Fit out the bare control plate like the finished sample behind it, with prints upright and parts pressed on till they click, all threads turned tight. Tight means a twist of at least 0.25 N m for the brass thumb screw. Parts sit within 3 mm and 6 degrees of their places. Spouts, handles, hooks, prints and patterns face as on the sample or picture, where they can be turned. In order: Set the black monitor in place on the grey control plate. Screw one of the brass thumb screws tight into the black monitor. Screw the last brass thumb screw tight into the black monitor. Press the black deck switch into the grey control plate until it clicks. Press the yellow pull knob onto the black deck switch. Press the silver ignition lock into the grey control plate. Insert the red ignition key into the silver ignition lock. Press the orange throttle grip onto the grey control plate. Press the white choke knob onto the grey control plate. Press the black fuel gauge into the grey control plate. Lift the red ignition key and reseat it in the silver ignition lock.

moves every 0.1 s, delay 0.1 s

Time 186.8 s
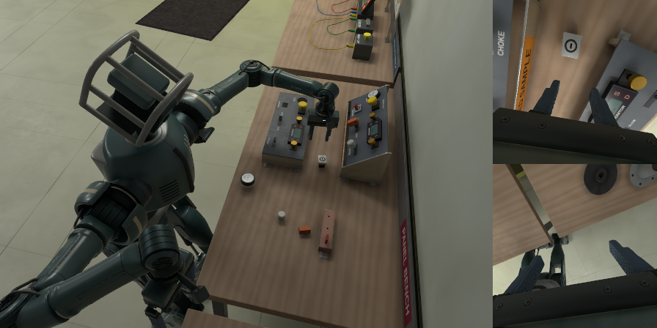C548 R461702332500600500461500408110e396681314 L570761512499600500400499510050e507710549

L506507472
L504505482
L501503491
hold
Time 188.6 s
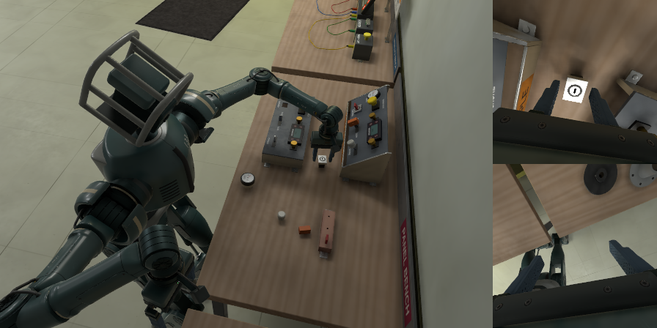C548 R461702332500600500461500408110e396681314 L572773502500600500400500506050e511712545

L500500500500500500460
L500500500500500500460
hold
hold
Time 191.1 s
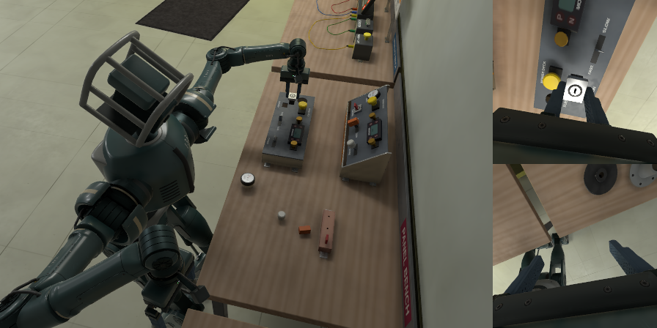C548 R461702332500600500461500408110e396681314 L544747571501600500402501521031e470705568

L489521529500502500500
L494523515
L498519505500501500500
L500510500
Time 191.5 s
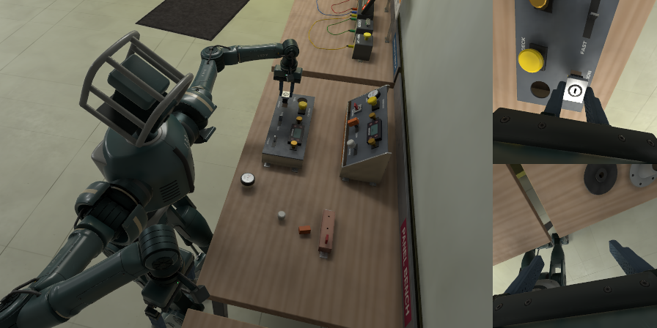C548 R461702332500600500461500408110e396681314 L541756579500600500403501523031e466704568

hold
hold
hold
L500502500
Re500499500 L500505501e501504500
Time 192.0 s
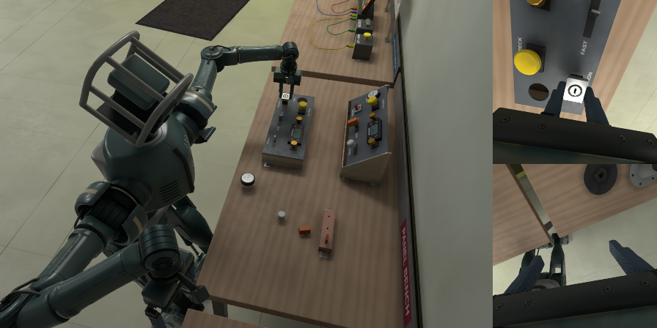C548 R461702332500600500461500408110e396681314 L541757579501600500403501523031e466704568

L500507501
L501506500
L500506500
L500506500
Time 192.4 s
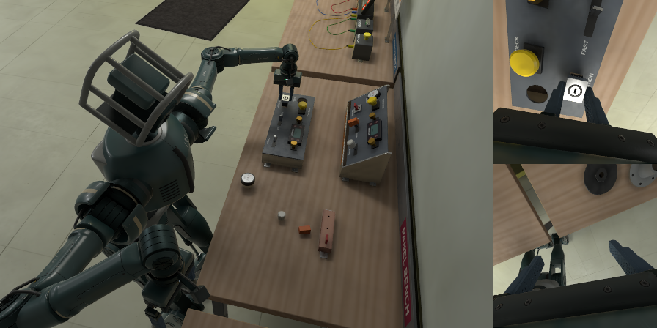C548 R461702332500600500461500408110e396681314 L541760579501600500403501523031e467705568

L500504500
hold
hold
L500504500
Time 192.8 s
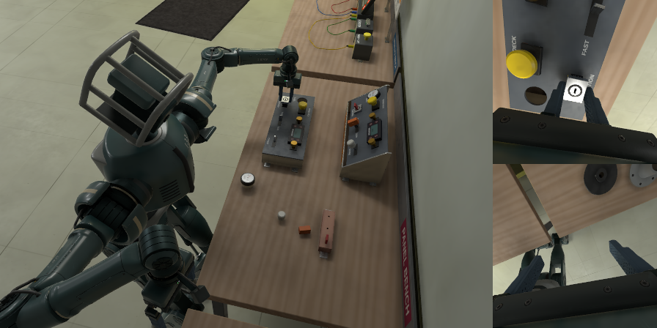C548 R461702332500600500461500408110e396681314 L541761579500600500403501523031e466705568

L500509500
L500511500
L499510500
L500509500
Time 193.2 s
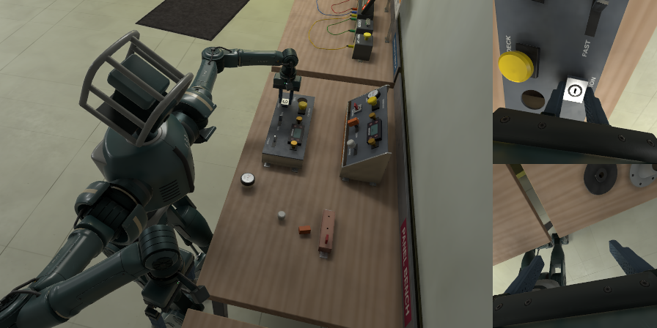C548 R461702332500600500461500408110e396681314 L541765579501600500403501523031e467705568

L500508500
L500508499
L500511500
L500514500500500501500
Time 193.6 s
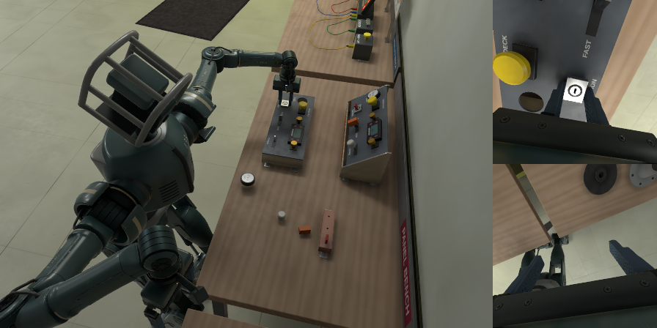C548 R460702331500600500461500408110e396681314 L541766579501600500403501523032e467705568

L500517500
L500515500
hold
hold
L500517500
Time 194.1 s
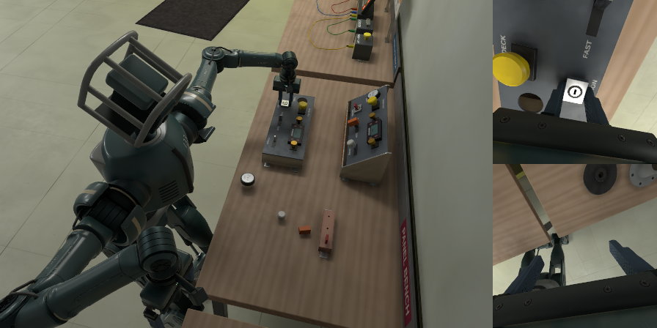C548 R460702331500600500461500408110e396681314 L541767579501600500403501523031e467705568

L500518500
L500520500
L500521500
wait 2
L500514500
L500507500
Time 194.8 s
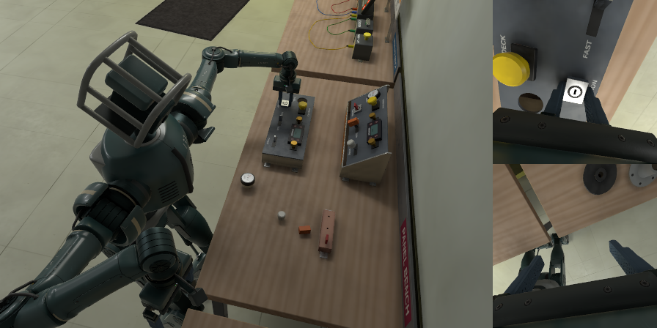C548 R460702331500600500461500408110e396681314 L541767579501600500403501523031e467705568

L500502500
L500498500
L500497500
hold
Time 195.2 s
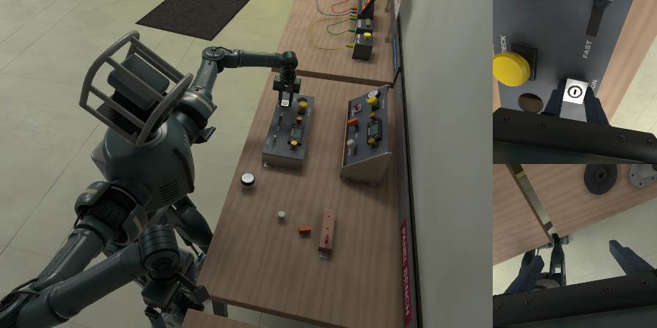C548 R461702332500600500461500408110e396681314 L541766579500600500403500523031e467705568

hold
hold
L500501500
L500502500
L500502500
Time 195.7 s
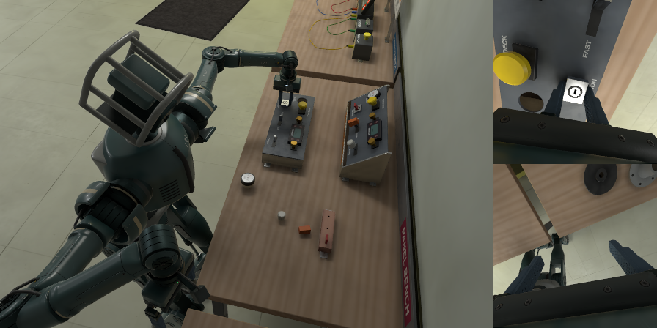C548 R461702332500600500461500408110e396681314 L541766579500600500403500523031e467705568

hold
hold
hold
L500500500500500500512
hold
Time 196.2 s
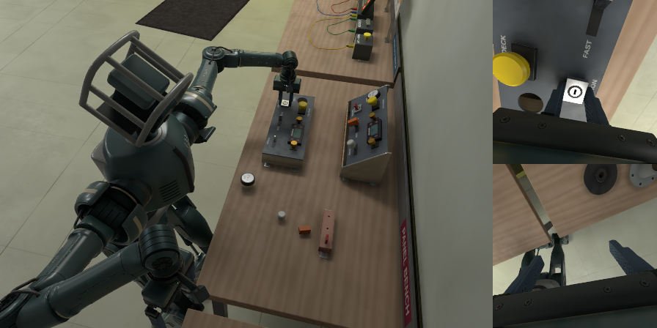C548 R461702332500600500461500408110e396681314 L541766579500600500403500523032e467705568

hold
hold
hold
hold
L500494500e499505501
